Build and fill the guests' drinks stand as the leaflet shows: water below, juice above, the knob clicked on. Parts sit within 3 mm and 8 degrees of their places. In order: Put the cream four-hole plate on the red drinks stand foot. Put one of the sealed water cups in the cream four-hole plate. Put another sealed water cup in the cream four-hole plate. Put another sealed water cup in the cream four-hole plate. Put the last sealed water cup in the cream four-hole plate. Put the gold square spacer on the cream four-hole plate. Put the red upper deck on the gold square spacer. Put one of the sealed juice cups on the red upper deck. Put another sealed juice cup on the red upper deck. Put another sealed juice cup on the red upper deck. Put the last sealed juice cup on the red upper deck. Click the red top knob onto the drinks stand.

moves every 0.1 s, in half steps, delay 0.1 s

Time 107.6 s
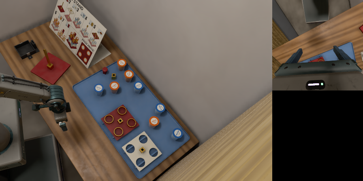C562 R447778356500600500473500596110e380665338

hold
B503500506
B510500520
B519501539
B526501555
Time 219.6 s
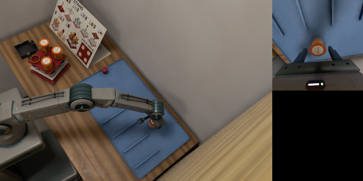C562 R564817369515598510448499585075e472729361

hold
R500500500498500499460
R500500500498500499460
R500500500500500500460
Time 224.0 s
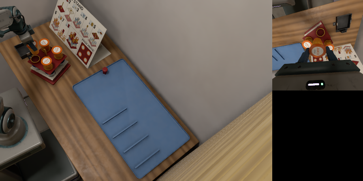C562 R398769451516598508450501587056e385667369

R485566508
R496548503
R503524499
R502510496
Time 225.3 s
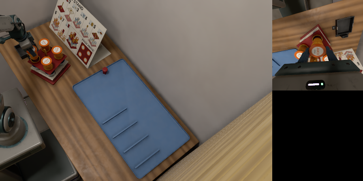C562 R395785453515599508451500587056e383670380

R500528500
R499522497
hold
R500502500
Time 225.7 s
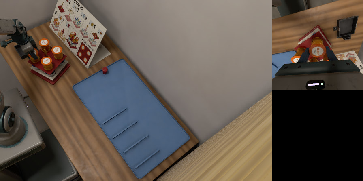C562 R395791453515598508451500587056e383672385

hold
R500500500
hold
hold
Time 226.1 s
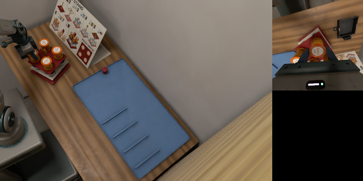C562 R395792453515598509451500587056e383672385

hold
R500500500500500500519
hold
hold
hold
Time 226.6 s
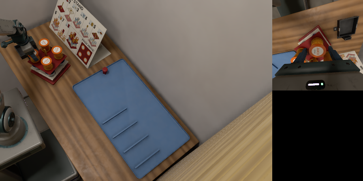C562 R395792453515598509451500587075e383672385

R500496500
R500478500
R504458500
R524440506500498500500
R548438512497498501500
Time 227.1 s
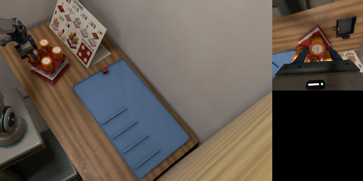C562 R395787453515598509451500587075e383671382

R575460520498496504500
R593490525497496505500
R603506528497496505500
R605508529498496504500
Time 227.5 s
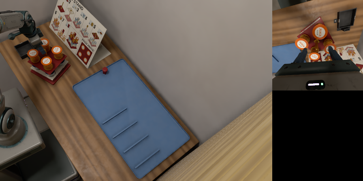C562 R409779457513599508449500586075e388671381

R605508525498494504500
R605508520496494503500
R608508515495496504500
R607508508497496505500
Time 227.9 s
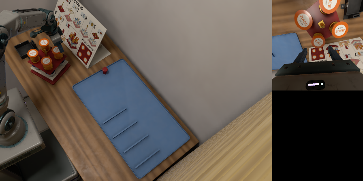C562 R431781462509599506445500584075e398676389

R608508502498496504500
R607508496498496504500
R606508489498496504500
R607508483498494504500
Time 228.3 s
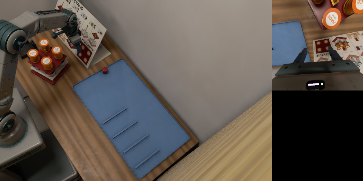C562 R454782462506600504443500582075e410682394

R607508478496494503500
R605510477495496504500
R601522477497496505500
R594538478498496504500
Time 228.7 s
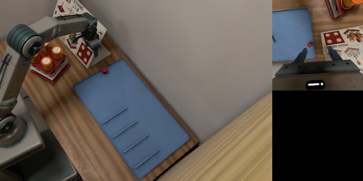C562 R476784458502600501440500580075e423689396

R571564482
R546586491500498500500
R521596495
R507588499500500500500
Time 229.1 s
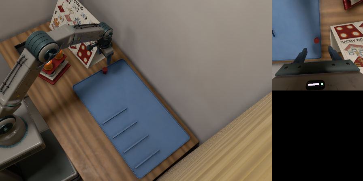C562 R491797454500600500438500578075e435699398

R500568500
R498546499
R498524499
hold
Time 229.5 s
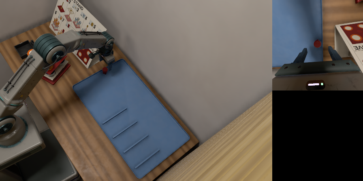C562 R492812454500600500438500578075e439706402

hold
hold
R500500500
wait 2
R501518498500500500479
R501536498
